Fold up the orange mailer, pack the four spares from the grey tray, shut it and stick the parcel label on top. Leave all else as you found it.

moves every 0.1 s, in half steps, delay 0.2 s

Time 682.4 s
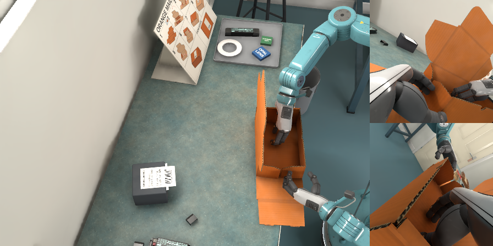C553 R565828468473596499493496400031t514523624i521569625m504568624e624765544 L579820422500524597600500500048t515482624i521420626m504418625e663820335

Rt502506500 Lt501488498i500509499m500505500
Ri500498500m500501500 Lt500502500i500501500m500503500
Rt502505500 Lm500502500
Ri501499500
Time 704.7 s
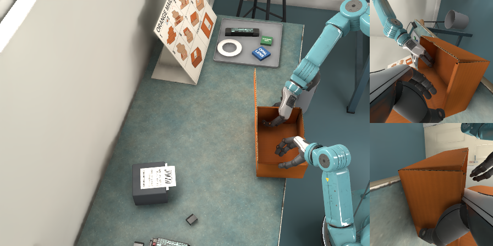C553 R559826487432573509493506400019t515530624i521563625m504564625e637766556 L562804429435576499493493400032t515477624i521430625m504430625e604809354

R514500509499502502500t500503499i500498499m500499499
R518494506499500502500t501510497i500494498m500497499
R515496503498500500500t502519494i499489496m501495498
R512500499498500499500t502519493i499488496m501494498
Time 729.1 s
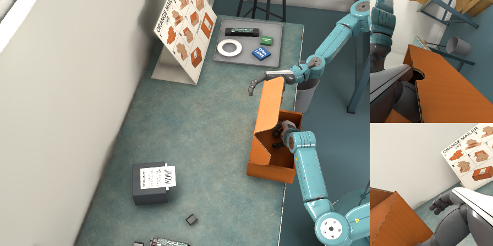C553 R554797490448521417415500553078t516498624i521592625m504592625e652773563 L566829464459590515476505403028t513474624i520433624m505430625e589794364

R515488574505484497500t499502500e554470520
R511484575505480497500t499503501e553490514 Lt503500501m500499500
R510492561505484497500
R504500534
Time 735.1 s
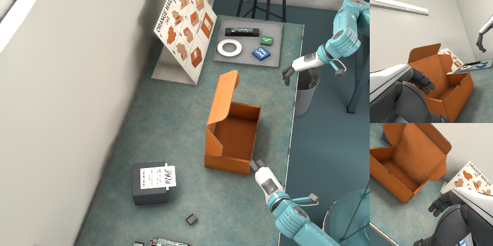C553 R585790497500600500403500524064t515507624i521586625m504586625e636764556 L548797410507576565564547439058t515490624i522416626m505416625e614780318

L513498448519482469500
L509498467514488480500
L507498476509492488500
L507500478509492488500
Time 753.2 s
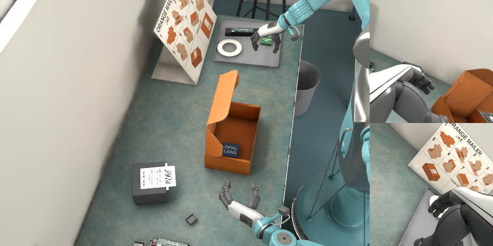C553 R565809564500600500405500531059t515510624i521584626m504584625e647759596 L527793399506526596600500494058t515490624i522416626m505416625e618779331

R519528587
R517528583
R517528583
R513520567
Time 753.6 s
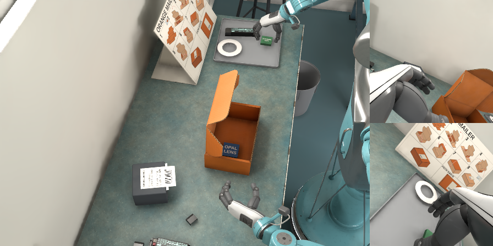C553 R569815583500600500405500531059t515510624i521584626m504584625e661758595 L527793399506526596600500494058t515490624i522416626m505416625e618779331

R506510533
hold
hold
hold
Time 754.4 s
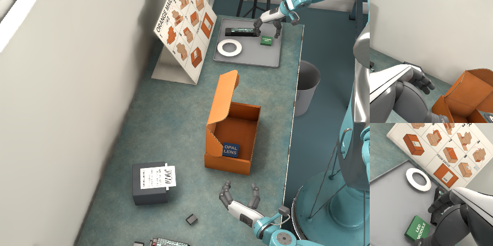C553 R571822594500600500405500531059t515510624i521584626m504584625e665758595 L527793399506526596600500494058t515490624i522416626m505416625e618779331

R500520500
hold
hold
Rt500502500i500498500m500497500
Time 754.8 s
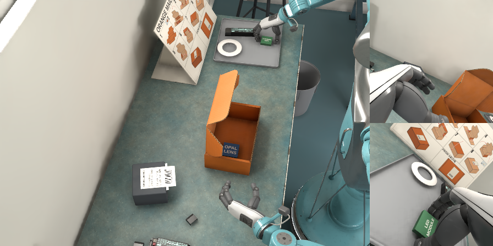C553 R570828594500600500405500530058t515510624i521583626m504584625e663759595 L527793399506526596600500494058t515490624i522416626m505416625e618779331

Rt500508500i500492500m500492500
Rt500512500i500488500m500488500
Rt500511500i500489500m500489500
Rt500506499i500496499m500499499
Rt501518496i499491497m500496498
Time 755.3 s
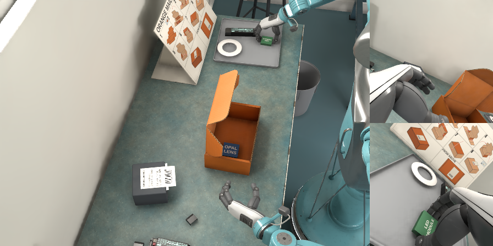C553 R570828594500600500405500530044t515517625i521575626m504575625e663759595 L527793399506526596600500494058t515490624i522416626m505416625e618779331

Rt502530492i499484496m500492497
Rt503531491i499482495m500490497
Rt503532491i500479495m501487497
hold
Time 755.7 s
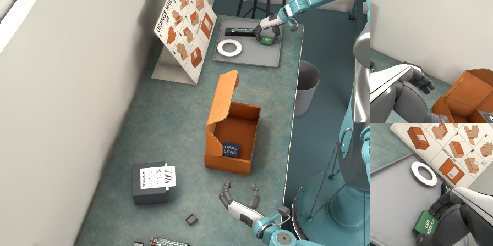C553 R571828594500600500405500530040t515519624i521574625m504575625e663759595 L527793399506526596600500494058t515490624i522416626m505416625e618779331

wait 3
Rt502531491i499481495m500488497
hold
Rt502530492m500489497
hold
R501498502t502529492i499482496
R501472502
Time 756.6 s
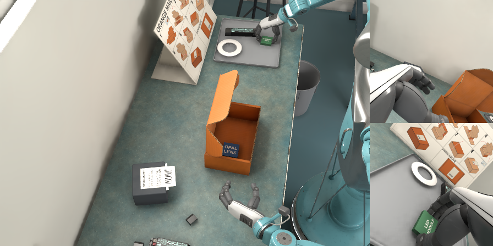C553 R570828594500600500405500530040t515519624i522573625m505574625e663759595 L527793399506526596600500494058t515490624i522416626m505416625e618779331

R498444494
R494436463
R489444429500498500500
R484458404t502528493
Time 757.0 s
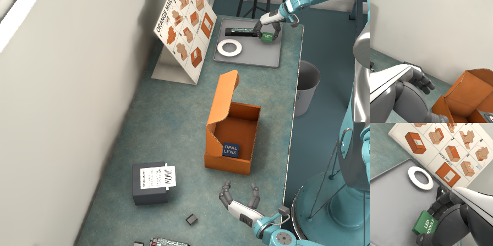C553 R570821593500600500405500530040t515519624i521573625m504574625e664758595 L527793399506526596600500494058t515490624i522416626m505416625e618779331

R482470391500498500500
R480474385
R480474382e421502506
R480474382499498498500e404496499
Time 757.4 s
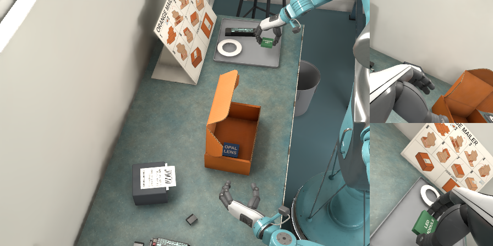C553 R567813572500600500404500529040t515519624i521573625m504574625e659759596 L527793399506526596600500494058t515490624i522416626m505416625e618779331

R480474385e391496491
R482476383500498500500t502527493i499483496m500490497e385498483
R482474383500498500500e376494470
R480474382e371490456
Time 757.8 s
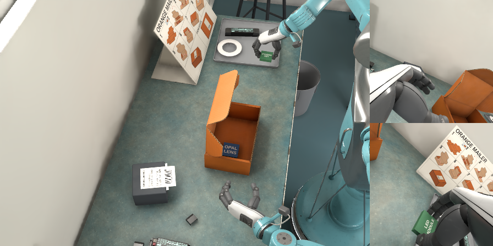C553 R563807547500600500404500528040t515519624i521573625m504574625e639759595 L527793399506526596600500494058t515490624i522416626m505416625e618779331

R479478383499498498500e371488439
R474480384500496500500e378486427
R473486385e385488412
R466492385e395492403
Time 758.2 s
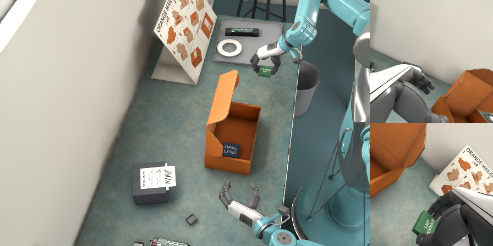C553 R558802522500600500404500527040t515518624i521573625m504574625e612757586 L527793399506526596600500494058t515490624i522416626m505416625e618779331

R460498387e410496400
R457502386498498501500e423500398
R455504390498496501500e436502396
R445506401e452502404
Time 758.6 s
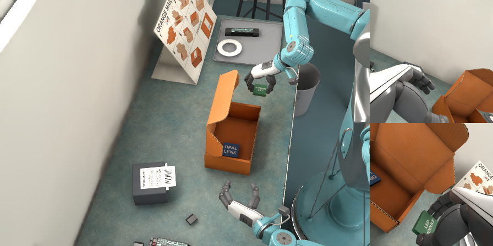C553 R551800498500600500403500526040t515518624i521573625m504574625e590755566 L527793399506526596600500494058t515490624i522416626m505416625e618779331

R434508417e465504415
R423512439e476506431
R420516463
R447510484
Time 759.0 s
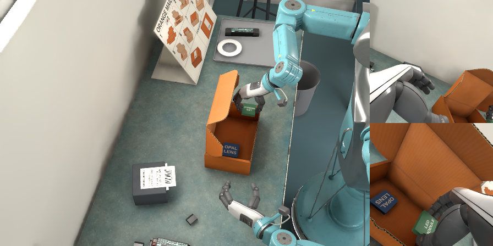C553 R538802478500600500403500525040t515518624i521573625m504574625e578755545 L527793399506526596600500494058t515490624i522416626m505416625e618779331

R480504497
R497500502
hold
hold
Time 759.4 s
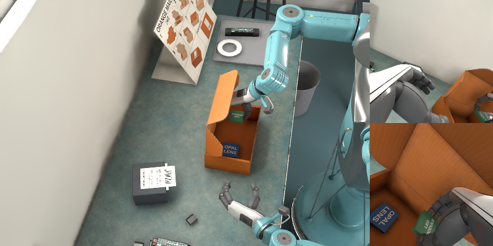C553 R529804474500600500403500525040t515518624i521573625m504574625e576756538 L527793399506526596600500494058t515490624i522416626m505416625e618779331

hold
hold
R500500503
hold
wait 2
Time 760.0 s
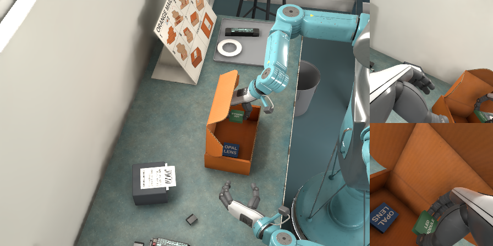C553 R529804474500600500403500525040t515518624i521573625m504574625e576757538 L527793399506526596600500494058t515490624i522416626m505416625e618779331

R500530500
R500560500
R500574500
R500572500e499534496
R500568500500500500500
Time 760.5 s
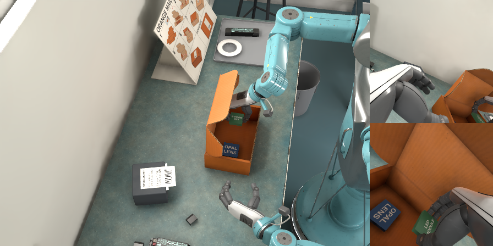C553 R529810474500600500403500525040t515518624i521573625m504574625e576760539 L527793399506526596600500494058t515490624i522416626m505416625e618779331

R500562500
R500548500
R500532500
hold
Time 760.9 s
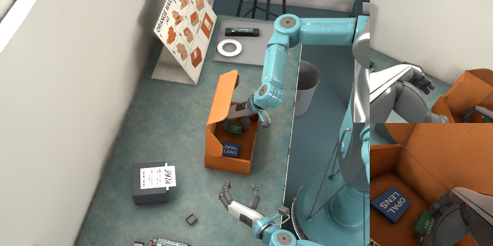C553 R529824474500600500403500525040t515518624i521573625m504574625e577768538 L527793399506526596600500494058t515490624i522416626m505416625e618779331

R500504500
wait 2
Rt501521495i500487497m500492498
Rt500507499i500496499m500497499
Rt500499500i500501500m500501500
Rt500499500i500501500m500501500
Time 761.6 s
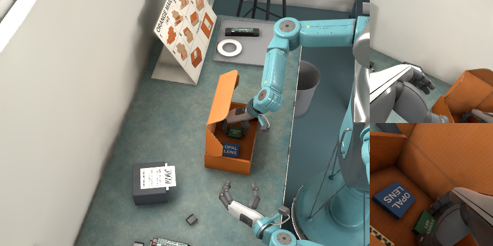C553 R529829474500600500403500525041t515518624i521573625m504574625e577770538 L527793399506526596600500494058t515490624i522416626m505416625e618779331

Rt500499500i500502500m500502500
Rt500498500i500502500m500502500
Rt500495500i500506500m500506500
Rt500494500i500506500m500506500
Rt500496500m500505500
Rt500499500i500501500m500503500
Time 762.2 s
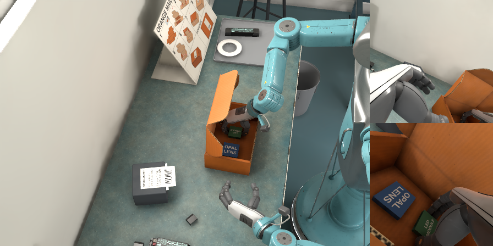C553 R529829474500600500403500525051t515513624i521579625m504580625e577770538 L527793399506526596600500494058t515490624i522416626m505416625e618779331

Rt500501500m500502500
hold
R500494500
R502460499
R504422499m500499500e495454503
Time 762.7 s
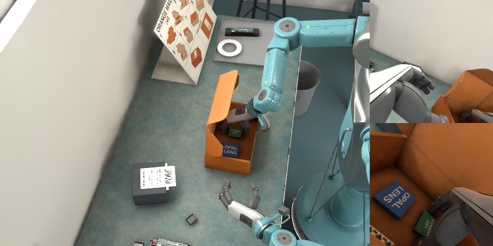C553 R529829474500600500403500525056t515512624i521581625m504583625e577770538 L527793399506526596600500494058t515490624i522416626m505416625e618779331

R507404500m500498500e496442505
R515406507e501446512
R541426527
R569448549
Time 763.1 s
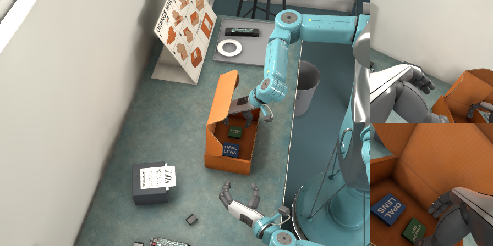C553 R531813474499600500403500525055t515512624i521581625m504582625e576763539 L527793399506526596600500494058t515490624i522416626m505416625e618779331

R585464562
R582472567502498499500t500497500i500503500m500503500
R543490585502478499500t500492500i500509500m500508500e554492601
R501506602500458497500t500487500i500514500m500513500
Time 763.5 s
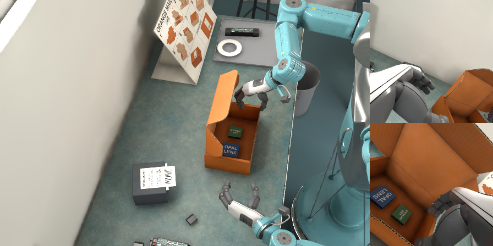C553 R545802485499600500403499524055t515512624i521581625m504582625e580756550 L527793399506526596600500494058t515490624i522416626m505416625e618779331

R482514613500450497500t500484500i500516500m500516500
R477516614500448497500t500483498i500516498m500518499
R479516613500446500500t500483495i500515495m500521495
R477514614500446500500t500485494i500512495m500516495
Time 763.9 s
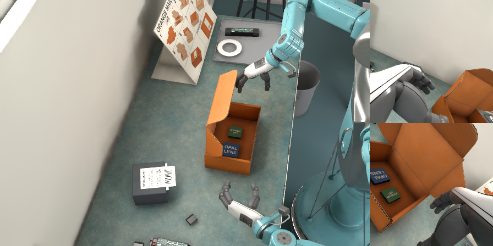C553 R546803506500600500400500495088t515495625i521599626m504598625e595757573 L527793399506526596600500494058t515490624i522416626m505416625e618779331

R477514614500446500500i500508496m500507496e582500547
R477514614500446500500t500497498m500501499
R477512614501446502500m500499500
R479514613501446502500
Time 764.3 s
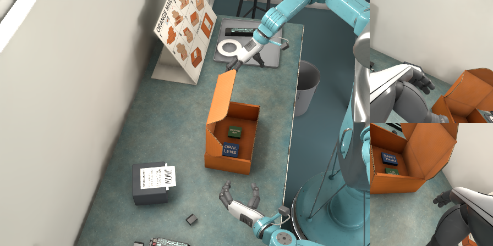C553 R541806530501600500410501457096t515479619i521613620m504615620e616759588 L527793399506526596600500494058t515490624i522416626m505416625e618779331

R478516611500450500500
R477516607500454500500
R480520597501466502500
R483524588501480502500
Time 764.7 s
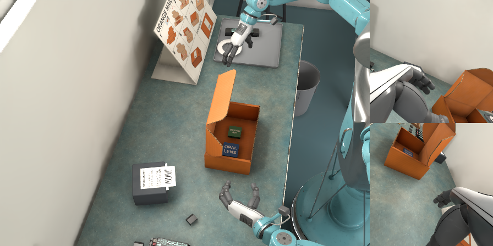C553 R537809555501600500432500427096t515480619i521614620m504615621e621762590 L527793399506526596600500494058t515490624i522416626m505416625e618779331

R484526582
R483526580
R483530580
R485528572
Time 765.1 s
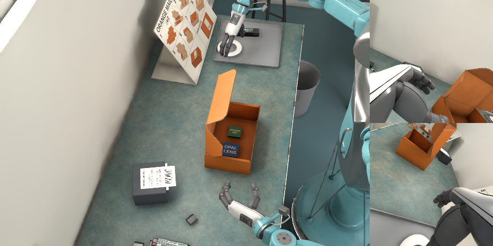C553 R533814573500600499442499419096t515480619i521614620m504615621e615765587 L527793399506526596600500494058t515490624i522416626m505416625e618779331

R491516546
hold
R500500503503500500500
R500500500
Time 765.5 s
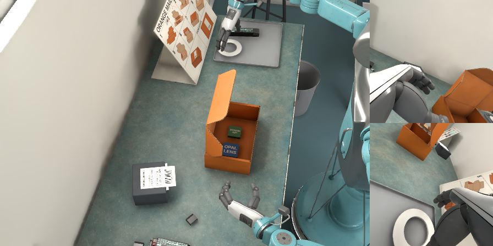C553 R530818585500600499442499419096t515480619i521614620m504615621e607767582 L527793399506526596600500494058t515490624i522416626m505416625e618779331

R500506500
R500528497e498506501
R500552497
R500554497
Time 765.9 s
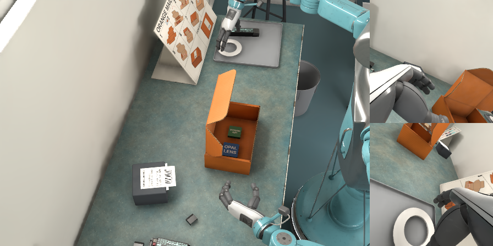C553 R530819585500600500442500419096t515480619i521614620m504615621e607767582 L527793399506526596600500494058t515490624i522416626m505416625e618779331

R500542497
R500522500
hold
R500502500
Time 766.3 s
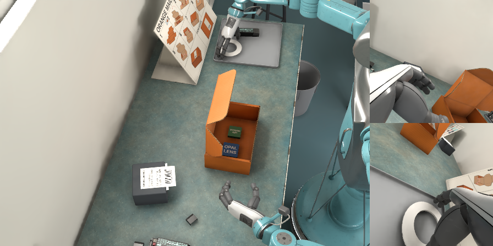C553 R531829585500600500442500419096t515480619i521614620m504615621e607771581 L527793399506526596600500494058t515490624i522416626m505416625e618779331

Rt500503502i500496502m500497502
Rt500509505i500491505m500491505
Rt500512505i500488505m500488504
Rt500512503i500487503m500486503
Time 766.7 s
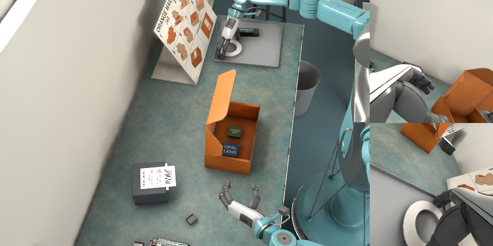C553 R530830585499600500442500419096t515481620i521612621m504614621e606772581 L527793399506526596600500494058t515490624i522416626m505416625e618779331

Rt500510502i500491502m500487502
Rt500497499i500504499
Rt501494498
R502506503t500497499i499493502m500498501
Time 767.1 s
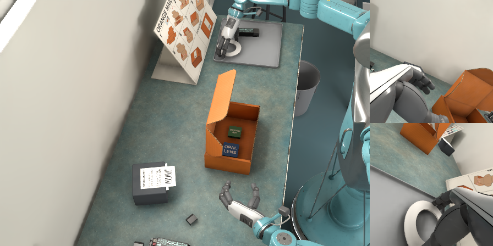C553 R530829584499600499442499419096t515490623i522603624m504604624e607771581 L527793399506526596600500494058t515490624i522416626m505416625e618779331

Rt500503501i499489503m500497501
Rt500504501
Ri500495501
hold
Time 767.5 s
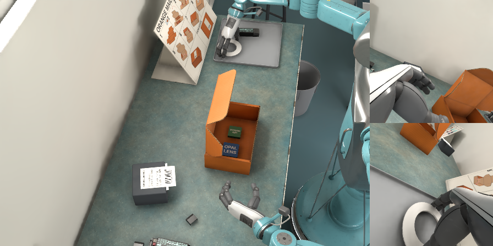C553 R530829584499600499442498419096t515486622i521600626m504604625e607771581 L527793399506526596600500494058t515490624i522416626m505416625e618779331

hold
hold
Rm500496501
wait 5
R501474502
R503444498
R514434471502504499500
R526448440502506499500e559474539
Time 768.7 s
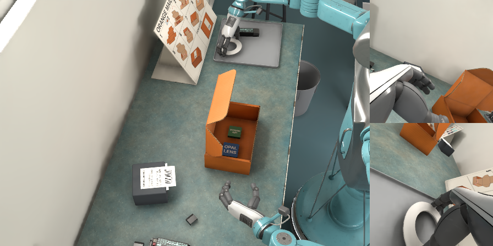C553 R530825585499600500442499419096t515487622i521600625m504601626e607771581 L527793399506526596600500494058t515490624i522416626m505416625e618779331

R537460418500510500500e569476539
R546468399497512500500e565478533
R552470386497512500500
R550470384497512500500
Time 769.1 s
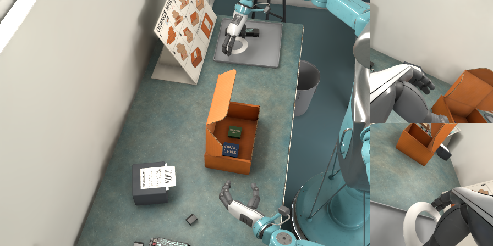C553 R537815571500600501437501422096t516487622i521600625m504601626e618765589 L527793399506526596600500494058t515490624i522416626m505416625e618779331

R550470384497512500500
R552470386499512498500
R552472386500512500500
R549472385498514501500
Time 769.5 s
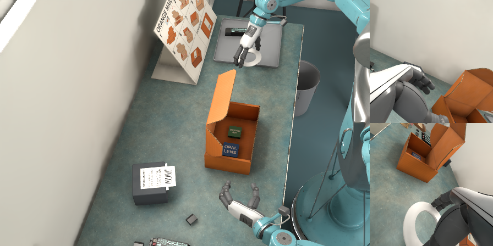C553 R547808547500600500430500428096t516487622i521600625m504601626e628761593 L527793399506526596600500494058t515490624i522416626m505416625e618779331

R545472383497514500500
R538472380497514500500e443482479
R520482379499514498500e417482465
R494490377499512498500e393488445
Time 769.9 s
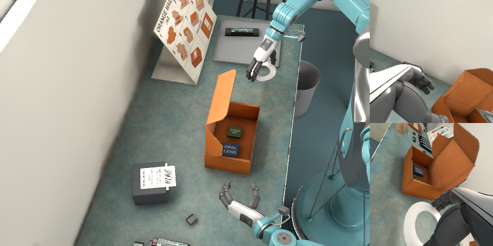C553 R557802522499600501424500435096t516487622i521600625m504601626e625759592 L527793399506526596600500494058t515490624i522416626m505416625e618779331

R473496377497512500500e384494425
R459500379497514500500e386498411
R451504385497512500500t498503501e397500399
R444506393500510500500e413500400
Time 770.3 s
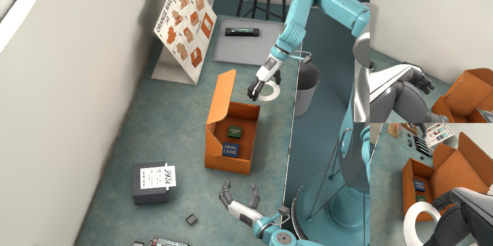C553 R555800496500600500418500443096t516487622i521600625m504601626e604756581 L527793399506526596600500494058t515490624i522416626m505416625e618779331

R434508409498508501500e432502403
R424510426t501505501m500499500
R419510440t501509503i500492500m500495500
R418510445
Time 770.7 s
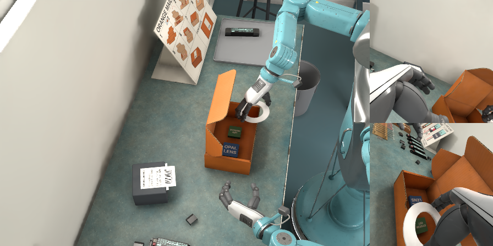C553 R543802474501600500414500449096t514486622i521599626m504601626e585756560 L527793399506526596600500494058t515490624i522416626m505416625e618779331

R438508460
R469504483
R490502500501502502500t500505502i500500501m500498500
hold
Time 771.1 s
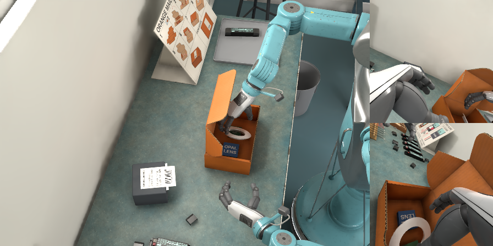C553 R529804464501600500414500449086t515493625i521592625m504596626e578758545 L527793399506526596600500494058t515490624i522416626m505416625e618779331

Rt500501499i500505499m500501499
Rt501505500i500504499m500502500
Rt500501499m500502500
R515498514t500498499i500496500m500495500
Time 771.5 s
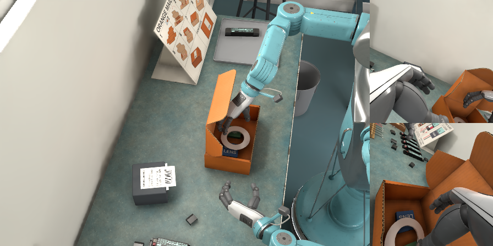C553 R528804464500600500414500449083t515497626i521595626m504596625e578758544 L527793399506526596600500494058t515490624i522416626m505416625e618779331

R549490549t500503499i500494500m500490500
R578484580t500509500m500495500
R588482594500502500500t500504500i500495500m500495500
R581486597500510497500t500506500i500491500m500495500e562486596
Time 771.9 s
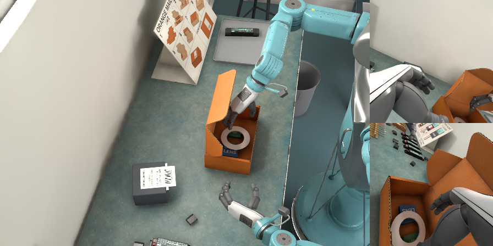C553 R535802471499600500414500449075t515500624i521592625m504590625e580758550 L527793399506526596600500494058t515490624i522416626m505416625e618779331

R561492604500528497500t500510500i500489500
R540500606500544497500i500495500m500495500
R517506598502554499500t500503500i500496500m500495500
R502508589502558499500t500498500i500499500m500499500
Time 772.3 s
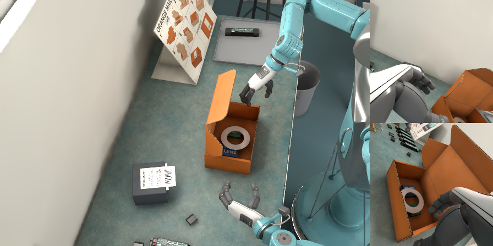C553 R550800492499600500408499462058t515510625i521581625m504585625e593756570 L527793399506526596600500494058t515490624i522416626m505416625e618778331

R495510587500560497500t500504500i500495500m500499500
R495510587500560497500t499500500i500499500m500499500e525496522
R497510586502560499500t500502500i500498500
R495510584503558500500i500502500m500498500
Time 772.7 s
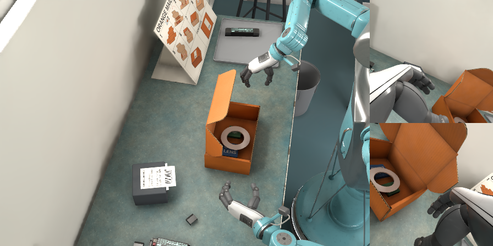C553 R550802511500600499400500503052t515513625i521578625m504582625e602757579 L527793399506526596600500494058t515490624i522416626m505416625e618778331

R495510584503558500500
R495510584500560500500
R495508584500560500500
R495508584502558499500e513498508
